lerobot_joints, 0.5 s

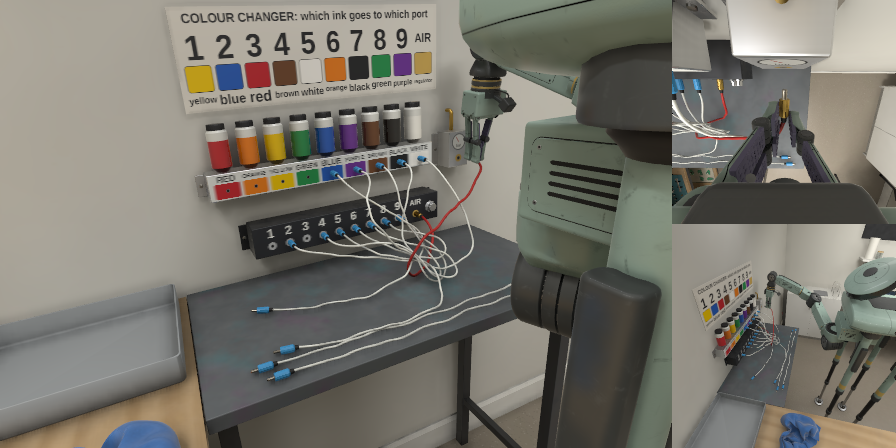R joints 69 110 -75 66 104 -103 2, 744 -322 230, 14 1 -99, 0 -100 -1, 12. Torso joints 584. Base. Camera -10 360 416, 88 -35 -33, -40 -91 -8
{"j1.pos": 69.2, "j2.pos": 110.3, "j3.pos": -75.1, "j4.pos": 65.9, "j5.pos": 103.7, "j6.pos": -103.4, "j7.pos": 1.9, "grip.pos": 10, "t1.pos": 583.5, "forward.pos": 0.0, "left.pos": 0.0, "turn_left.pos": 0.0}

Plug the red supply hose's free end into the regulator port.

{"j1.pos": 66.6, "j2.pos": 110.0, "j3.pos": -75.9, "j4.pos": 63.1, "j5.pos": 102.5, "j6.pos": -102.9, "j7.pos": 1.3, "grip.pos": 0, "t1.pos": 583.6, "forward.pos": -0.1, "left.pos": 0.0, "turn_left.pos": 0.0}
